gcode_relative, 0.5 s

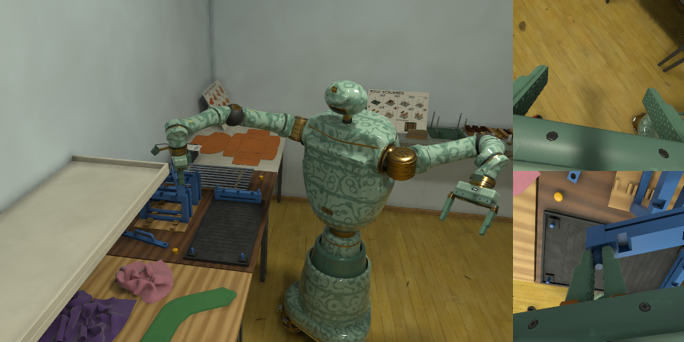R 625 -376 278, -4 -3 -100, -46 -89 4, 11. L 243 526 343, 63 0 -78, -18 -97 -15, 110. Base. Camera 1374 756 1004, -64 -62 -46, -70 71 2

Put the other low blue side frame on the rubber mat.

T1 G91 G1 X8.7 Y19.1 Z-6.8 A1.1 B-1.8 C-20.2 S0.0
